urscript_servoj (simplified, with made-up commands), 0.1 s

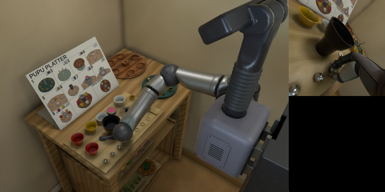R joints 83 4 64 88 64 95 -30, 453 25 24, 0 0 -100, 51 -86 0, 12, tips 12 25 104, 20 49 106, 5 51 105, -8 34 54. Torso joints 808. Base. Camera -53 555 975, 44 -59 -68, -80 -60 0
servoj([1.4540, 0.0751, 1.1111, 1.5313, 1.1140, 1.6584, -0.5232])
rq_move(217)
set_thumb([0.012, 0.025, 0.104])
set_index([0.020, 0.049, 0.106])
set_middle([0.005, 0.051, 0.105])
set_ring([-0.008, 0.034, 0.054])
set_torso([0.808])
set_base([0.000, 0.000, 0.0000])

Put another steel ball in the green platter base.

rq_move(255)
set_thumb([0.014, 0.039, 0.100])
set_index([0.019, 0.041, 0.103])
set_middle([0.005, 0.044, 0.102])
set_ring([-0.008, 0.034, 0.052])
